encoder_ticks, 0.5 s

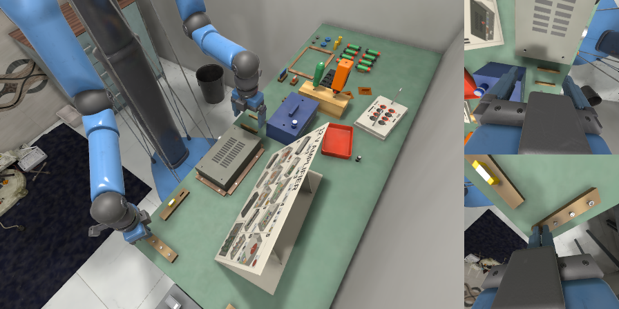R joints 35 4 82 0 -87 -101, 386 -433 40, -1 0 -100, 91 -42 -1, 8. L joints -22 4 97 0 -101 -68, 435 72 122, 1 0 -100, -100 0 -1, 94. Torso joints 816. Base. Camera 783 -399 780, -39 39 -83, 80 59 -9
2449,2093,2984,2046,1061,904,8,1796,2095,3150,2044,903,1276,94,816,0,0,2048

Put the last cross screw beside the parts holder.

2452,2092,2977,2047,1070,900,0,1796,2095,3150,2044,903,1276,94,816,0,0,2048
